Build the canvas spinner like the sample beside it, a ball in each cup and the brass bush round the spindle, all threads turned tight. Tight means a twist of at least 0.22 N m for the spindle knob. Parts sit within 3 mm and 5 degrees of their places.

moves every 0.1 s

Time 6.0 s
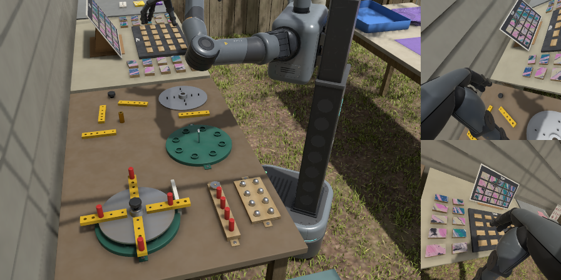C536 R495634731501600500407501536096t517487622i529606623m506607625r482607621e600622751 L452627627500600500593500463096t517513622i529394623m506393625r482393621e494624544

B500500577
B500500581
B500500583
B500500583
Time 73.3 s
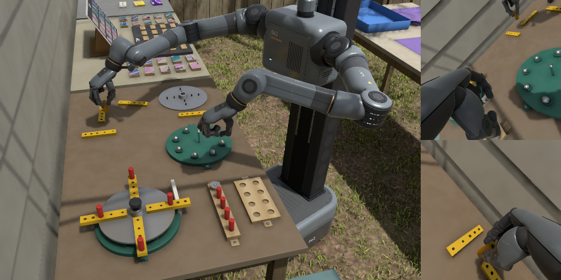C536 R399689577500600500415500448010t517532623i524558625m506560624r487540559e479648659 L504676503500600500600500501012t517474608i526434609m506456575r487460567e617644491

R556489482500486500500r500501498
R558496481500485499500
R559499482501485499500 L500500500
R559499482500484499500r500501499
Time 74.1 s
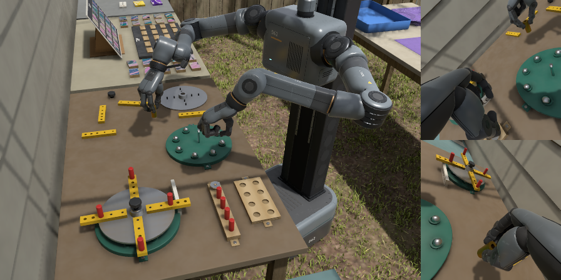C536 R452685559499600500448499414010t517532623i524558625m506560624r486542556e481650668 L504676503500600500600500501012t517474608i526434609m506456575r487460567e617644491

R559500481501487499500
R558500482500488500500
R557500482500491500500
R553500483500494500500
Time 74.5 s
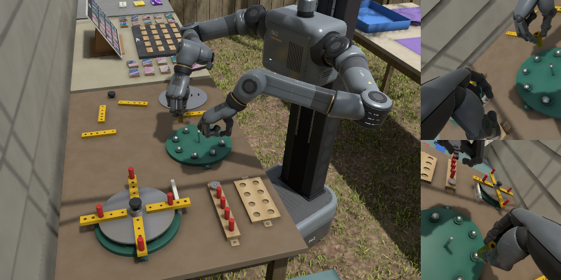C536 R477685551500600500464500407010t517532623i524558625m506560624r486542556e481653663 L504676503500600500600500501012t517474608i526434609m506456575r487460567e617644491

R542499487500497499500
R529500491500499499500
R515500495
hold
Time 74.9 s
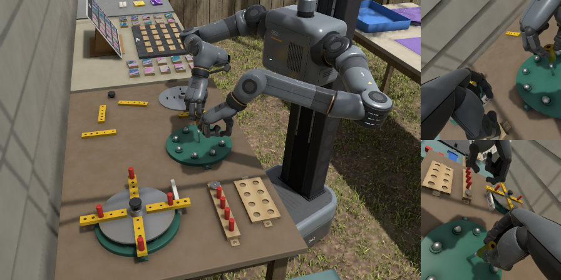C536 R491685546500600500467500406010t517532623i524558625m506560624r486542556e481656656 L504676503500600500600500501012t517474608i526434609m506456575r487460567e617644491

hold
hold
R500501500
R500503500499500500500
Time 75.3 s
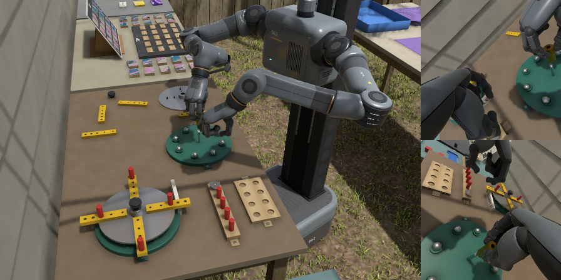C536 R491685546500600500467500406010t517532623i524558625m506560624r486542556e481656656 L504676503500600500600500501012t517474608i526434609m506456575r487460567e617644491

R500505500498500500500
R500506500
R500505499499500500500
R500505499498500500500
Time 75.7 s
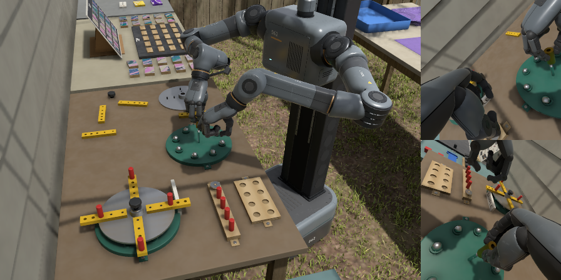C536 R491687546500600498467498406010t517532623i524558625m506560624r486542556e482658657 L504676503500600500600500501012t517474608i526434609m506456575r487460567e617644491

R500505500
R500505500
R500505500
R500506500
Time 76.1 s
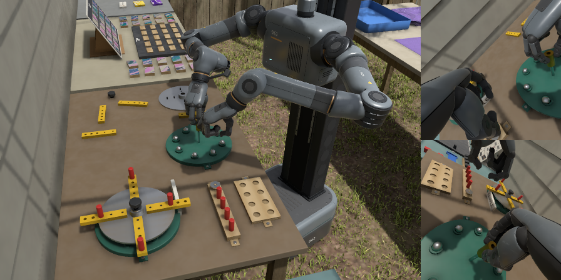C536 R491690546500600497466497406010t517532623i524558625m506560624r486542556e482659658 L504676503500600500600500501012t517474608i526434609m506456575r487460567e617644491

R500505500
hold
hold
R500501500
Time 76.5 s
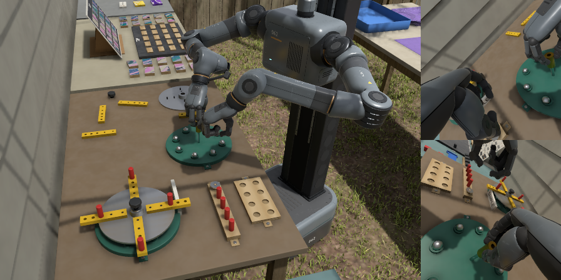C536 R491691546500600497466497406010t517532623i524558625m506560624r486542556e482660658 L504676503500600500600500501012t517474608i526434609m506456575r487460567e617644491

R500510500e500500502
R500520500e502505503
R500525501
R501523500
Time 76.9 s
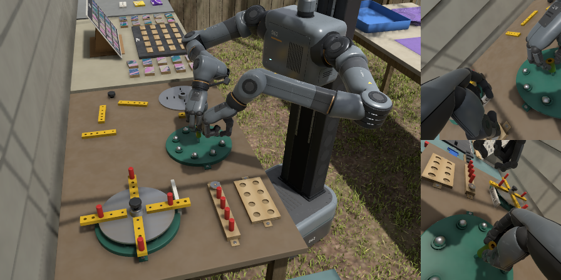C536 R491699546500600497467497406010t517532623i524558625m506560624r486542556e483662659 L504676503500600500600500501012t517474608i526434609m506456575r487460567e617644491

R501518500
R500512501
R500505501
R500501500
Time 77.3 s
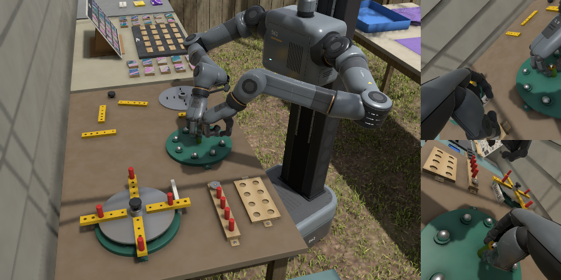C536 R491704546500600497467497406010t517532623i524558625m506560624r486542556e485665660 L504676503500600500600500501012t517474608i526434609m506456575r487460567e617644491

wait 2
Li500499500
Lt500502504i500495505m500500504
Lt500512512i501483514m500494522
Lt500525515i502470514m500471543
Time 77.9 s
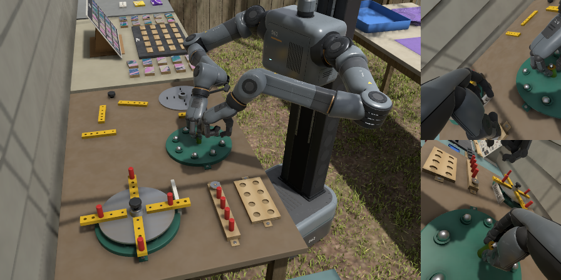C536 R491704546500600497467497406010t517532623i524558625m506560624r486542556e485665660 L504676503500600500600500501016t517476610i526431613m506457578r487460567e617644491

Lt500532510i503470508m500446543
Lt501525503i502478500m500449525
Lm500464506
Lt500506498m500484499
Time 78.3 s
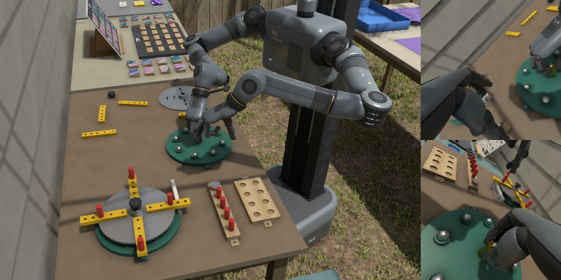C536 R491704546500600497467497406010t517532623i524558625m506560624r486542556e485665660 L504676503500600500600500501096t517510623i529394624m506400625r487460567e617644491

hold
hold
Lt500501500m500499500
hold
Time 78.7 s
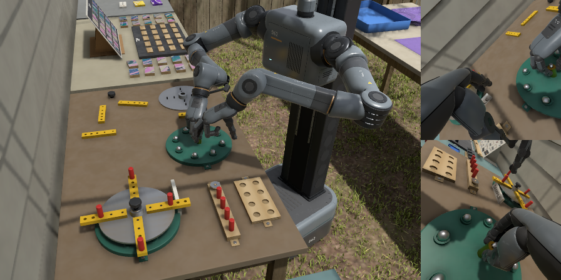C536 R491704546500600497467497406010t517532623i524558625m506560624r486542556e485665660 L504676503500600500600500501096t517513622i529394623m506393624r487460567e617644491

hold
hold
R500501500t501510498i499493498m500495498 L500500485t500497501i500503501m500504500
Rt500503499i500498499m500499499 L500502469t500492502i499508501m500509500
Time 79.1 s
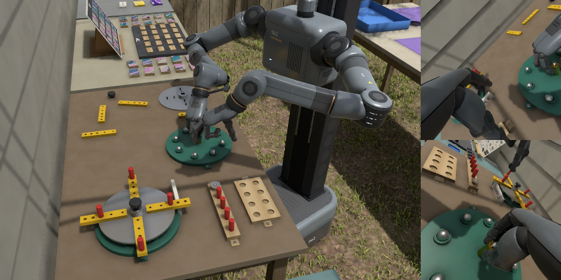C536 R491705546500600497466497406011t516532623i524558625m506560624r486542556e485665660 L504676498500600500600500501096t517512622i529396624m506395624r487460567e617644491

Rt500499500i500501500m500501500 L501510460t500489501i499511501m500512500
R500501500500500499500i500502500m500501500 L501521459t500490501i499512500m500512500
Rt500499500i500502500m500502500 L500535470t500489500i499512500m500512500
Rt500498500i500503500m500502500 L500544484t500488500i499512500m500512500
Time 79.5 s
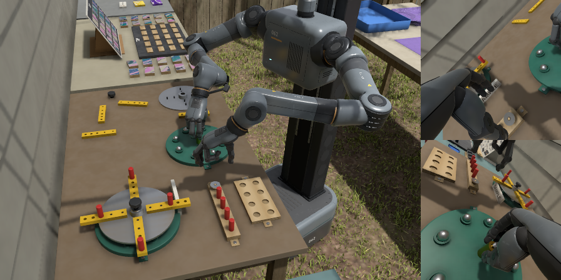C536 R491705546501600497466497406015t516530623i525560625m506562624r486542556e485665660 L504688484500600500600500501070t517498624i527412625m506411624r487460567e617647491

Rt500494500i501508500m500507500r500499502 L500539494t500489500i500505500m500506500
Rt501488500i501514499m500511500r500499505 L501529498t500496500i500505500m500505500
R501496500t501484500i502517499m500515500r500499505 L500515501t500496500m500503500
R501492500t500482500i502517500m500517500r500499506 L500505501t500499500i500502500m500501500
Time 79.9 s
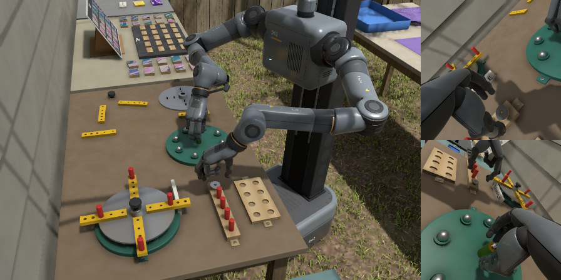C536 R491704546501600496467497406043t517516623i526576625m506576625r487541561e485665660 L504698483500600500600500501055t517489624i527418625m506418624r487460567e617652492

R500489501i501513500m500513500r500499505 Lt500493500i500503500m500503500r500500498
R500486502t500494500r500499504 Lt500501500i500501500m500501500r500501500
R498479509 Lt500495500i500503500m500503500r500500499
R496474520500498500500r500500501 Lt500501500i500499500m500500501r500500501
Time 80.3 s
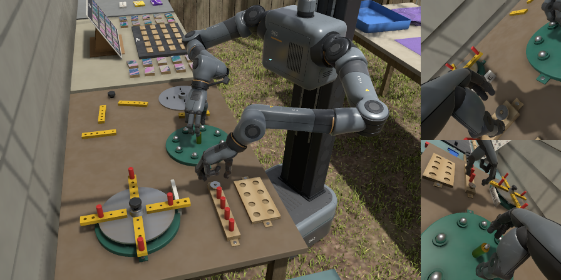C536 R490696549501600496467497406062t517507623i527586625m506586624r487540566e484662661 L504698483500600500600500501050t517486624i527420625m506420625r487460566e617652492

R492480537500491500500 Li500499500m500499500
R488490550501483500500 Lm500499500
R486497557501477500500
R486500558501473500500
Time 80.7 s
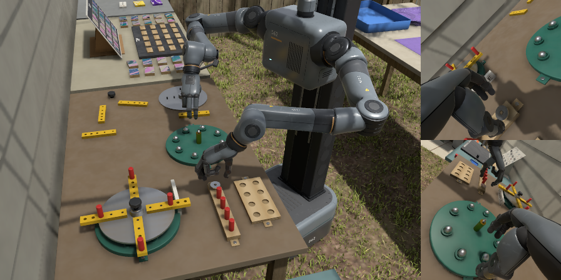C536 R485692571501600497494497400062t517507623i527586625m506586624r487540566e486649683 L504698483500600500600500501052t517487624i527419625m506419625r487460567e617652492

R487501557502470500500
R487501557502468500500
R486500557501467500500
R486499557501467500500
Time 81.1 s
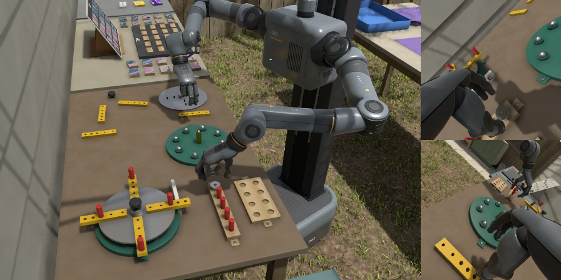C536 R480692596500600499540499409062t517507623i527586625m506586624r487540566e494632699 L504698483500600500600500501052t517487624i527419625m506419625r487460567e617652492

R487499557501468500500
R487500557501469499500
R486501558501471499500
R486503557501475500500
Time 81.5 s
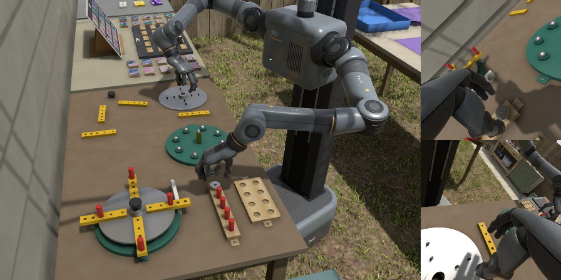C536 R475692618500600499573499432062t517508623i527586625m506586624r487540566e500624704 L504698483500600500600500501052t517487624i527419625m506419625r487460567e617652492

R487511553501482500500
R489519547501488500500
R493524529
R497524511
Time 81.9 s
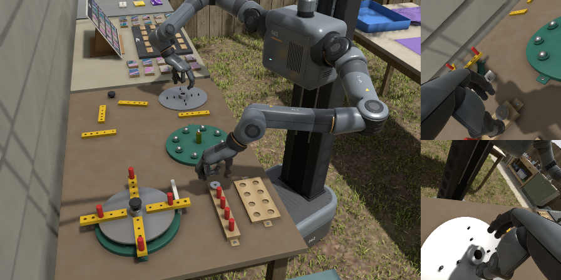C536 R471701637500600499585500447062t517508623i527586625m506586624r487540566e503619706 L504698483500600500600500501052t517487624i527419625m506419625r487460567e617652492

R499516502
hold
hold
hold
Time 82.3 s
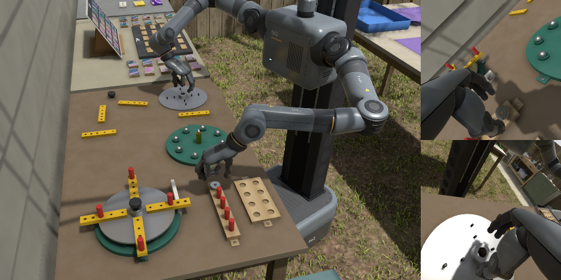C536 R471703637500600500585500447062t517508623i527586625m506586624r487540566e503622706 L504698483500600500600500501052t517487624i527419625m506419625r487460567e617652492

R500507500500499500500t500505500i500495500m500495500e497503498
R499515499
R499517498t500505500i500495500m500495500
R500516500t500504500i500495500m500495500
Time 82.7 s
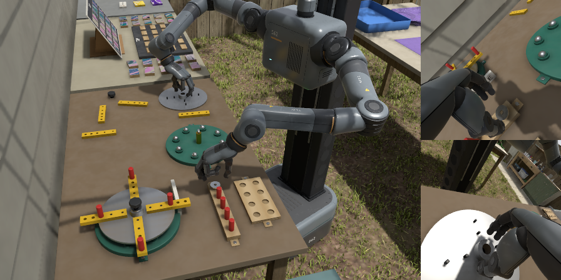C536 R470709637500600500585500448052t517512624i527581625m506581625r487540566e501625706 L504698483500600500600500501052t517487624i527419625m506419625r487460567e617652492

R501512500t500504500i500495500m500495500
R501507500t500504500i500495500m500495500
R500503500t500504500i500495500m500495500
Rt500504500i500495500m500495500
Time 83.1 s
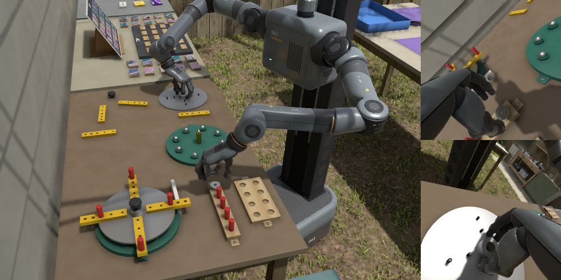C536 R470712637500600500585500448041t517517624i526575625m506574625r487540566e501628705 L504698483500600500600500501052t517487624i527419625m506419625r487460567e617652492

R500500500t500504500i500495500m500495500
Rt500504500i500495500m500495500
Rt500504500i500495500m500495500
Rt500499500i500495500m500499500
Rt501512498i500495499m500495498r500500499
Rt502526493i499489497m500489496r500500497
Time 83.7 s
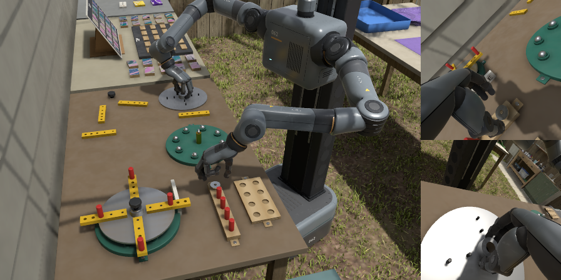C536 R471712637500600500585500448032t517521624i526569625m506569624r487540566e501628705 L504698483500600500600500501052t517487624i527419625m506419625r487460567e617652492

Rt503532490i499486495m500486494
Rt502524493i499489497m500489496r500500497
Rt502527492i499486496m500486495r500500497
Rt502530490i499484495m500484494r500500497
R500497500t503534489i499482495m500483494r500500497
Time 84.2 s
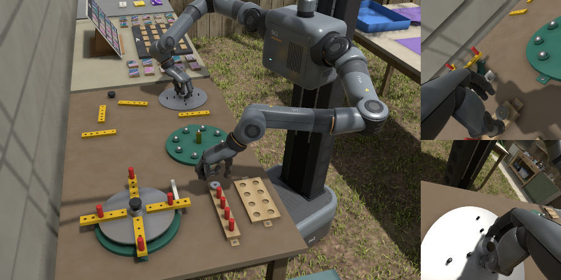C536 R470712637500600500585500448030t517522623i526569624m506569624r487540562e501628705 L504698483500600500600500501052t517487624i527419625m506419625r487460567e617652492

R500493500t503535487m500482493r500500497
R501480499500503500500
R502465497500506500500r500501498
R504456486500513501500
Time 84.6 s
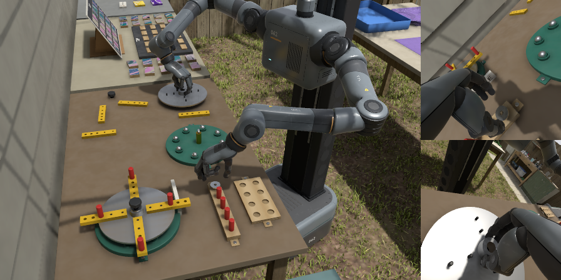C536 R470707637500600500583500445029t516523623i525568625m506569625r487540558e503622706 L504698483500600500600500501052t517487624i527419625m506419625r487460567e617652492

R508452471500520500500
R511463457500525500500t505535487r500501499
R513478447500529500500
R513490444499532500500
